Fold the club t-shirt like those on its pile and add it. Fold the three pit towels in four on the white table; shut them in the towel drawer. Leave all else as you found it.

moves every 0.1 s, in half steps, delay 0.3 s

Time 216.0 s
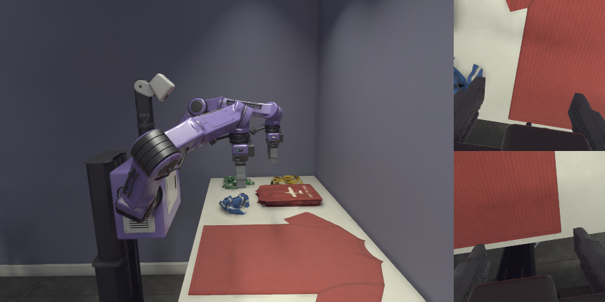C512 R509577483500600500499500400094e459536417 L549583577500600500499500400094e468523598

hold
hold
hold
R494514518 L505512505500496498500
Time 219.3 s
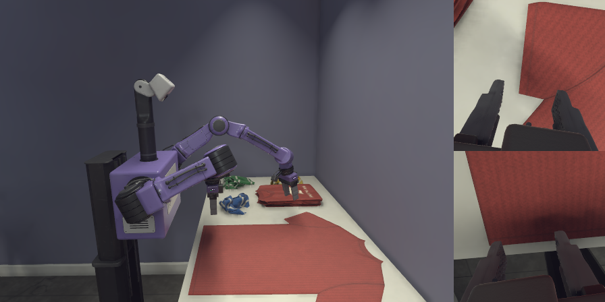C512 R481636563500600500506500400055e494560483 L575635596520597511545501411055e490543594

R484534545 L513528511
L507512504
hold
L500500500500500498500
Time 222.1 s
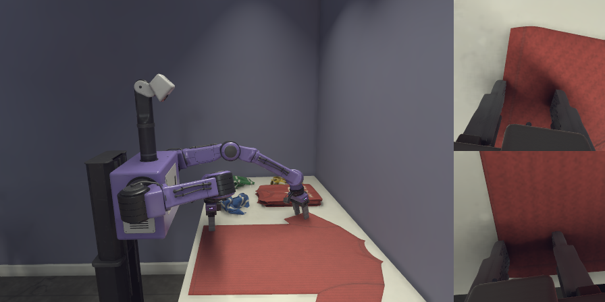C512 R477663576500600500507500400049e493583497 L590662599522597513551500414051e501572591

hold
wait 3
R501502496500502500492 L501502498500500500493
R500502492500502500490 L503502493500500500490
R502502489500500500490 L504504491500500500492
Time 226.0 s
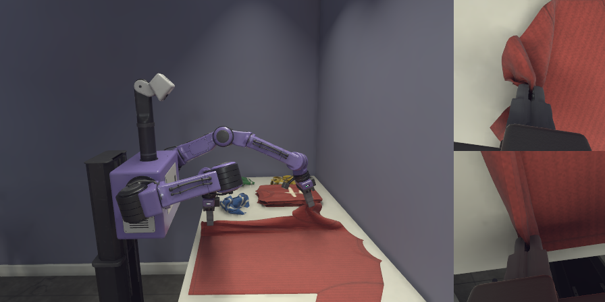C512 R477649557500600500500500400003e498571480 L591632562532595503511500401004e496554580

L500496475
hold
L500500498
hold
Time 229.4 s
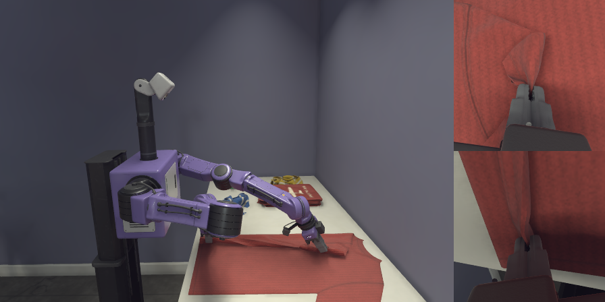C512 R476658538500591542498542409003e496587436 L589657511551585511472529409004e493593551

R500500500
hold
hold
hold
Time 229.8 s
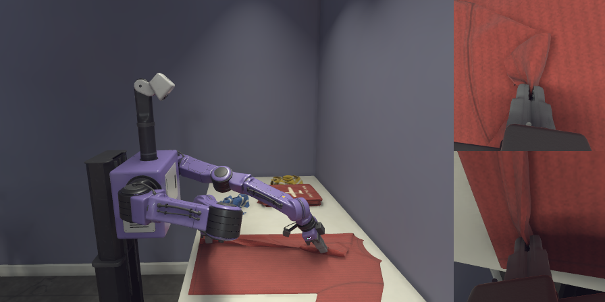C512 R476658538501591542498542409003e496588436 L590658512551585512472530409004e493594551

R499498496500500500514 L498498499500500500513
R500496490500500500531 L498496499500500500531
R499494486 L498494500
R500492484500500500503 L497492503
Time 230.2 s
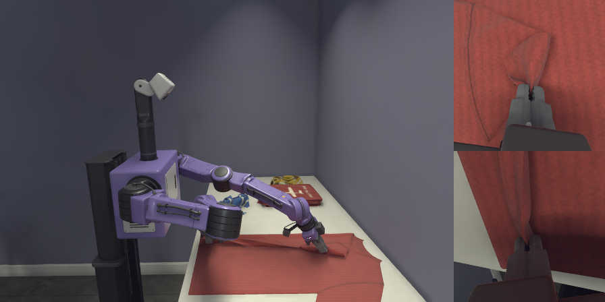C512 R476658538501591542498542409003e496588436 L590658512552585512472530409004e493594551

R502486481494500499500 L491484504496498507500
R506476474485500499500 L485470506491496513505
R510456456480500501500 L472444513486494520500
R514438437476498502500 L459422518483492523500
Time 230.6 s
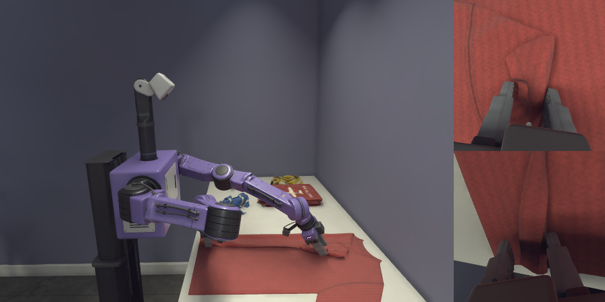C512 R476658536501591542498542409038e495587433 L589657512552585512472530409035e494592553

R515428424474494502500e471428457 L448416523484486528500
R515428418474490504503 L440420523487480532500
R516426410475486506500 L433426522489478533500
R518424403475486506500e446448439 L429426523489478533500
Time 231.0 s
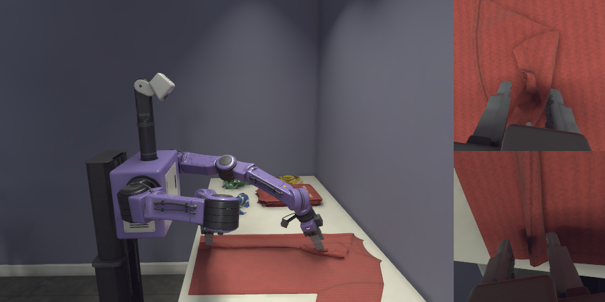C512 R478651529501594534498534406038e494578431 L586650514544590508473522406040e499582562

R519422399477486506500e437454435 L427426523491480531500
R519422399479488505500e433464434 L426426524492480529500
R519420397481488505500e427468437 L424426524494482526500
R519420397481490505500e428476441 L426428524493484524500
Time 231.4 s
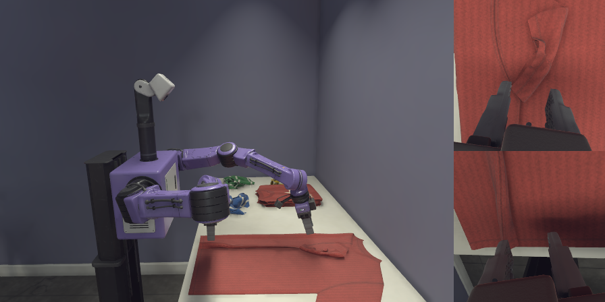C512 R481639515497598520504520402041e487568422 L575637518527596505481511402040e500571572

R519422397482490504500e427482445 L426428524493484524500
R520424401482490504500e433490452 L427430523493484522500
R517436416486492503500e443490466 L439442521494488518500
R514452437488494503500e460490479 L454456515497492513500
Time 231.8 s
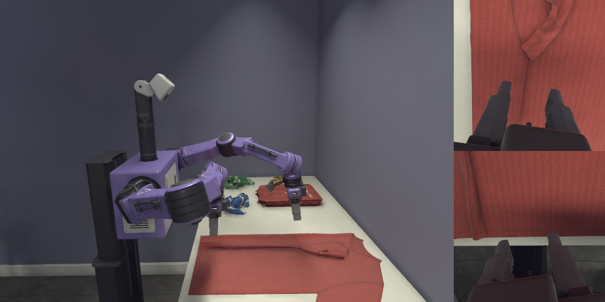C512 R484628500494599510509511401041e475563410 L565626521514599503489505401040e499562581

R508472463e479494489 L473476508
L489488505499498506500
hold
L500500502500498502500
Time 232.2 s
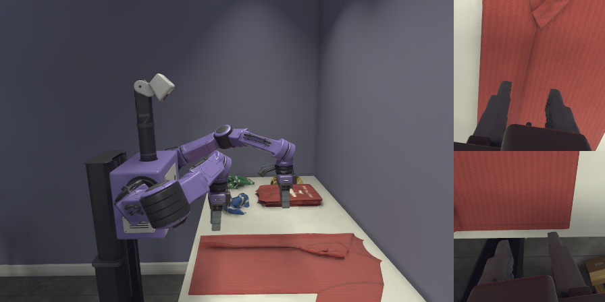C512 R487615483492600501514502401041e464561403 L553614525502600500497500400040e497555588

hold
hold
hold
Le502508501
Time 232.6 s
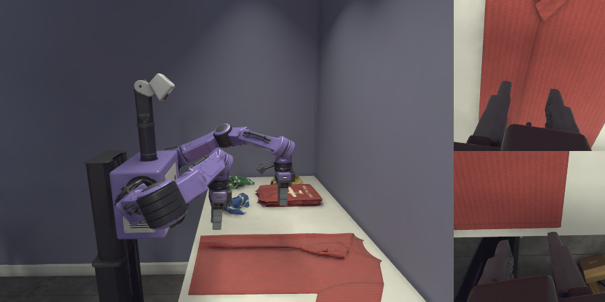C512 R488613481491600499515500401041e463561403 L551613525500600500498500400040e496554589

Le508522508
R500500500 L500500500e513534511
Le515542513
R509500494 L494502499500502500500
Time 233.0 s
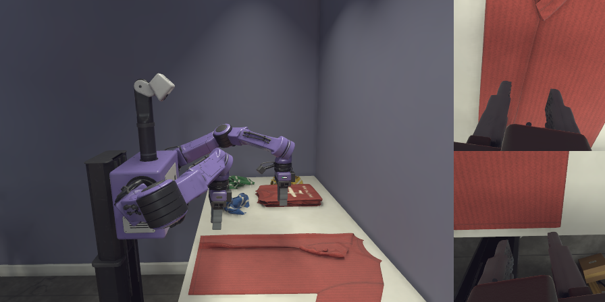C512 R487613481491600499515500401041e463561403 L551613525500600500499500400040e496554589

R526500481500504498500 L482504500500504498500
R553502463499510494500 L463506499500506498500
R578504447500516490500 L444512497499508496500e495496538
R597506434499520488500 L430516492499510496500e495496538
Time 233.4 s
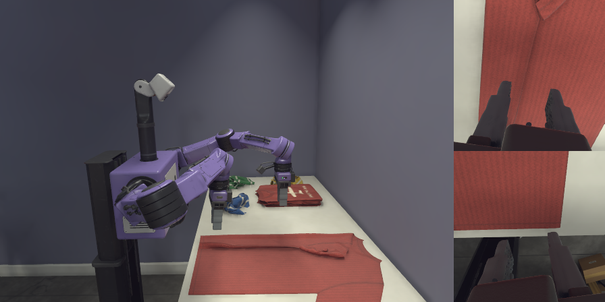C512 R488613481491600499515500401041e463561403 L551613525499600500498500400040e498560591

R606508427499524488500 L423518487499510496500e494496534
R610510427499524488500 L420520484499512496500e494496526
R612514426499524486500 L419522480499512496500e494496520
R615516429497526486500 L416524475499512496500e496496511
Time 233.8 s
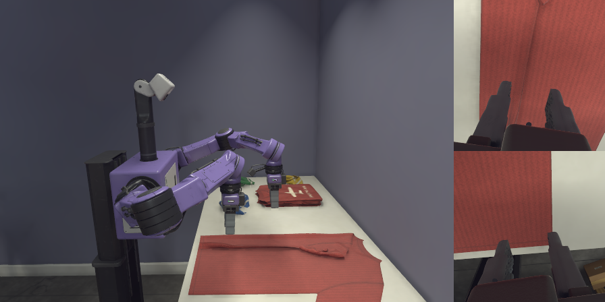C512 R501614472496600499506500400041e461564401 L542615524502600499494499400040e498560596

R615518431496528484500 L415526471499514496500e499496502
R619522437498530484500 L412530466499514496500e501498494
R620526443498530482500 L408534460499516494500e503498485
R622528450498530482500 L404538451499516494500e506500472
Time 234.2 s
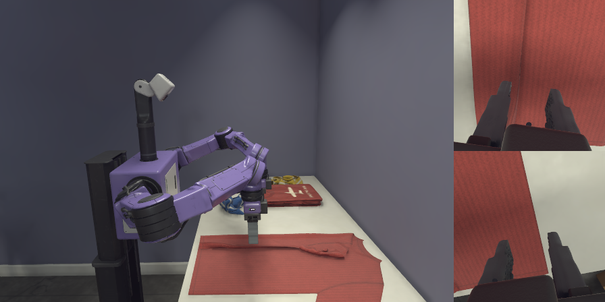C512 R520616460503600499491499400041e461567400 L528619521505600499487499401040e497559600

R622532459496528482500 L402542443499518494500e507500459
R617538466497526486500 L402544433499516494500e508504440
R608542472495524489500 L408544423499516494500e509508426
R599546476495522489500 L416544413497516495500e508514412
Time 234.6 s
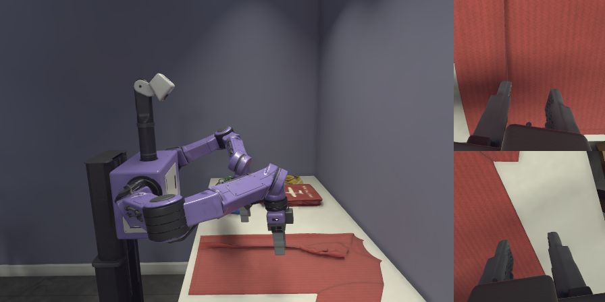C512 R537620452510599497476500403041e465569402 L515624515508600498479500402040e497558598

R590548481495520489500 L420544406497516495500e503516401
R583550484495520489500 L425544401497514497500e497518394
R575552488498518490500 L430544397497514497500e490522389
R570554492498518490500 L436544394497512497500e486536390
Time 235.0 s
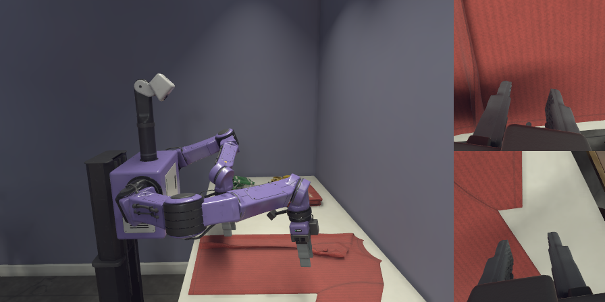C512 R557628446516598492461499408041e475570408 L498632501511599496469500405040e498559587

R564556493498516490500 L440544393497512495500e480544390
R554550495496516493500 L445540400497512495500e476544401
R541540499497512495500 L458530419
R525528500499508496500 L472520445497506497500
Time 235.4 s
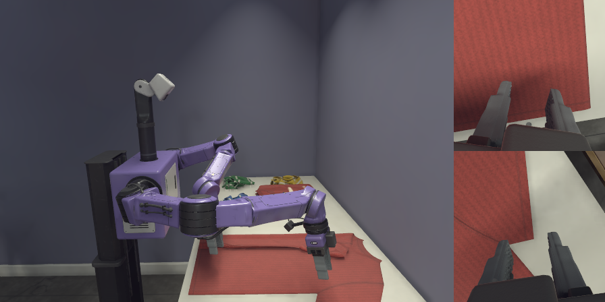C512 R570637444519598489451499413041e482574415 L486640484513599495461500408040e497563568

R513514503499504496500 L487510470498504499500
hold
R502500501
hold
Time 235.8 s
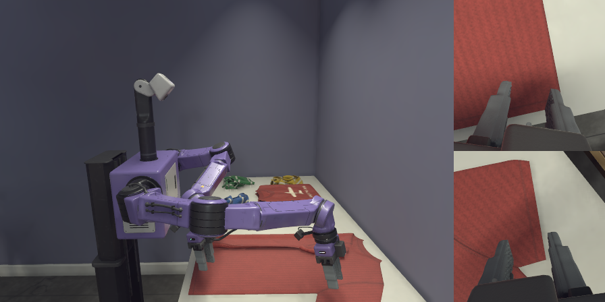C512 R576643443521597486446500416041e487577420 L479645471515599493457500410040e493568553

hold
Le505516503
Le512544507
Le514568509
Le515586513
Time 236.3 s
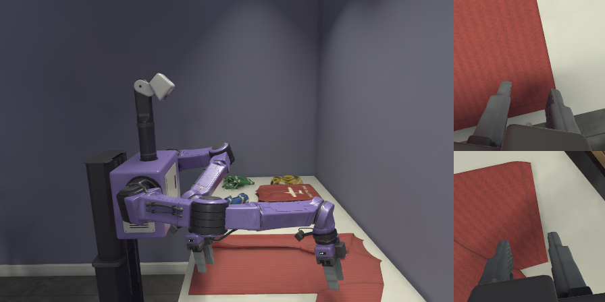C512 R577644443522597486445500416041e488577421 L479645470515599492456500410040e493569552

Re500498500 Le511594510
Le504594509
Le494598501
R504506499 L500508498e489584498
